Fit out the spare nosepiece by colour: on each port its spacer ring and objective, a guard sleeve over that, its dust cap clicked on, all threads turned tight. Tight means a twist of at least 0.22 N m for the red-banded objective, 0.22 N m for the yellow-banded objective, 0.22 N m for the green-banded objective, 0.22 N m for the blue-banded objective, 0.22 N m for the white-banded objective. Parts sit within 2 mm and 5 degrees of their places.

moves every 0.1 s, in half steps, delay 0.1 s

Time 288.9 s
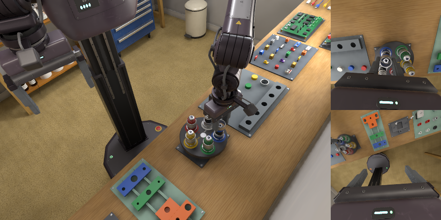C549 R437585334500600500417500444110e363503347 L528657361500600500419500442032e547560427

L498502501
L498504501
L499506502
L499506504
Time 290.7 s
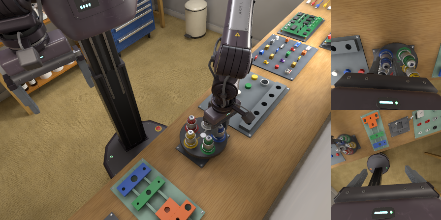C549 R436585335500600500417500444110e363503347 L528665361500600500419500442032e546564426

L499500502
hold
hold
hold
L499498502
hold
hold
hold
L499498502500500500511
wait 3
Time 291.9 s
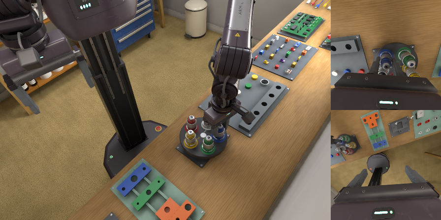C549 R436585334500600500417500444110e363503347 L528665361500600500419500442032e546564426

hold
hold
hold
L499494504
L499484504
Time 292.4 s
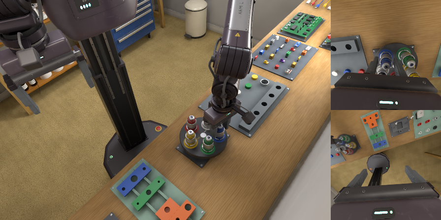C549 R437585334500600500417500444110e363503347 L528665361500600500419500442043e546564426

L501464504
L502438509
L513434520
L527448537
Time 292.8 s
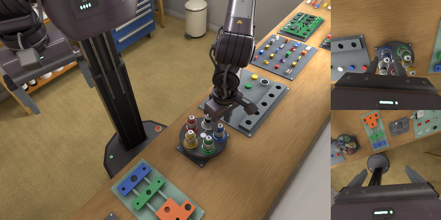C549 R436585334500600500417500444110e363503347 L529655362500600500419500442043e548561428

L543468553
L558486570e525486569
L565498580e523486577
L568500583
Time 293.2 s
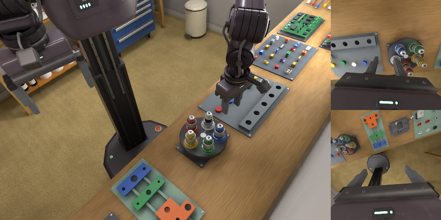C549 R436585334500600500417500444110e363503346 L540649375500600500419500442043e553556441

L567500583500500500500
L567498581
L567500581
L565498582
